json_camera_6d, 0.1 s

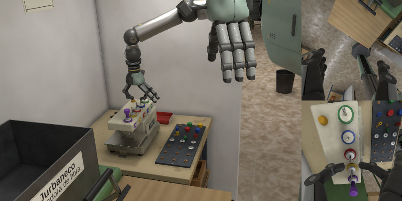R -68 -3 1542, 7 92 38, 94 7 -34, 31, tips 0 -25 129, 23 102 130, 0 23 131, -23 102 130. L 151 -77 642, 7 92 37, -16 -36 92, 126, tips 0 76 145, 23 -74 147, 0 -74 147, -23 -74 147. Base. Camera 803, -7 -92 -37
{"right": {"position": [-0.068, -0.003, 1.542], "rotation": [0.341, -0.379, 0.860, 0.938, 0.071, -0.340], "gripper": 0.031, "thumb": [0.000, -0.025, 0.129], "index": [0.023, 0.102, 0.130], "middle": [0.000, 0.023, 0.131], "ring": [-0.023, 0.102, 0.130]}, "left": {"position": [0.151, -0.077, 0.642], "rotation": [-0.985, 0.124, -0.121, -0.158, -0.360, 0.919], "gripper": 0.126, "thumb": [0.000, 0.076, 0.145], "index": [0.023, -0.074, 0.147], "middle": [0.000, -0.074, 0.147], "ring": [-0.023, -0.074, 0.147]}, "base": [0.000, 0.000, 0.000]}

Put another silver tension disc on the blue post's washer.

{"right": {"position": [-0.032, -0.013, 1.521], "rotation": [0.323, -0.381, 0.866, 0.944, 0.062, -0.325], "gripper": 0.031, "thumb": [0.000, -0.026, 0.129], "index": [0.023, 0.102, 0.129], "middle": [0.000, 0.023, 0.130], "ring": [-0.023, 0.102, 0.129]}, "left": {"position": [0.151, -0.077, 0.642], "rotation": [-0.985, 0.123, -0.121, -0.158, -0.361, 0.919], "gripper": 0.126, "thumb": [0.000, 0.076, 0.145], "index": [0.023, -0.074, 0.147], "middle": [0.000, -0.074, 0.147], "ring": [-0.023, -0.074, 0.147]}, "base": [0.000, 0.000, 0.000]}
